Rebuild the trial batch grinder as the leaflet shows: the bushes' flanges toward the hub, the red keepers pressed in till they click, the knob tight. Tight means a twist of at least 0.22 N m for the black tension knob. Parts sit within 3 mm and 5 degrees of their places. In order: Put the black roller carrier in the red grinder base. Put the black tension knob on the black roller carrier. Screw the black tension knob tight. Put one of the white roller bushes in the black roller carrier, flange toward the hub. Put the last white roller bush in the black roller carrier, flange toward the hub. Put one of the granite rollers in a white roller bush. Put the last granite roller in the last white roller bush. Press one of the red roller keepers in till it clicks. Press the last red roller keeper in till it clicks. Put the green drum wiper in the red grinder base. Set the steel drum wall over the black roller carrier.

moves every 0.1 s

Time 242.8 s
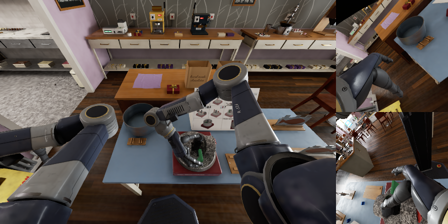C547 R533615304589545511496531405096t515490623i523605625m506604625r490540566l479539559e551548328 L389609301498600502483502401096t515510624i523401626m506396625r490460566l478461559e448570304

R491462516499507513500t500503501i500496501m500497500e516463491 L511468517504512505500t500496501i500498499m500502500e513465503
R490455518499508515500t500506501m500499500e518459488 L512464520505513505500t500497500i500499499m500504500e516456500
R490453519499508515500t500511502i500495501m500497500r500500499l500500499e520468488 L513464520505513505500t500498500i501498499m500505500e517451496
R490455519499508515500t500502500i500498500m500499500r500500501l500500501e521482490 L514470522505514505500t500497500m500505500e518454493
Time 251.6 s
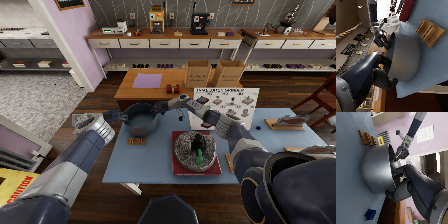C547 R479649388453577543415472456028t515525624i523569625m506568626r490540566l479539559e565595318 L423649372518577561404528494028t515474624i523432626m506432625r490460566l478461559e440581301

Rt500505500i500496500m500494500 Li500506500m500505500
Rt500504500i500496500m500494500 Lt500496500i500506500m500505500
Rt500504500i500496500m500494500 Lt500496500i500506500m500505500
Rt500504500i500495500m500494500 Lt500496500i500506500m500505500
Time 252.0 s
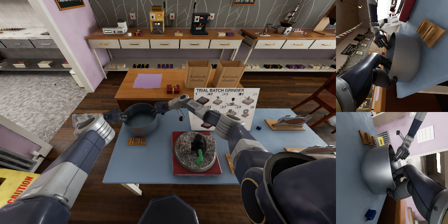C547 R479649388453577543415472456015t515531624i523563625m506560626r490540566l479539559e565595318 L423649372518577561404528494014t515468624i523440626m506439626r490460566l478461559e440581301

Rt500504500i500495500m500494500 Lt500496500i500506500m500505500
Rt500504500i500495500m500494499 Lt500496500i500506500m500505500
Rt500504500i500495500m500494499 Lt500496500i500502499m500506500
Rt500505500i500495500m500499499 Lt500496500m500506500
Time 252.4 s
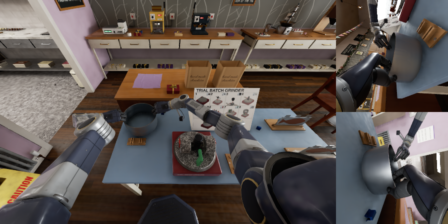C547 R479649388453577543415472456005t515536624i524557625m506554626r490540566l479539559e564595318 L423649372518577561404528494004t515464625i524444626m506445626r490460566l478461559e440581301

Rt500505500i500495500 Lt500495498i499507498m500502498
Rt500501500i500497500m500498499 Lt502483493i498512496m500507495r500500498l501500498
Rt501513495i498494497m499491496r500500499l500500499 Lt503477490i497515495m499511493r500500497
Rt503526488i497487493m499486493r500500497l500500497 Lt503474488i496516493m499512493l501500497
